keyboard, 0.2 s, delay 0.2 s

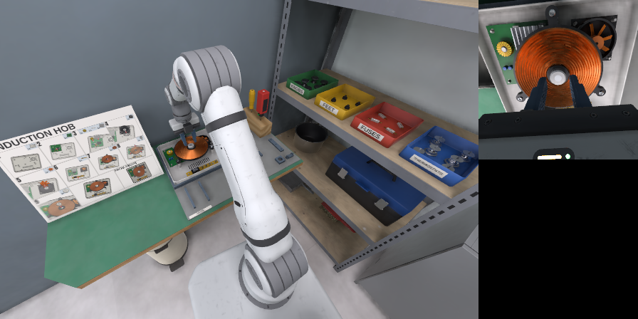R -222 559 607, 0 100 -1, 85 0 53, 34. Base. Camera 648, 0 75 66, 100 0 0

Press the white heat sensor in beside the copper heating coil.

> d12 r30 s11 z26
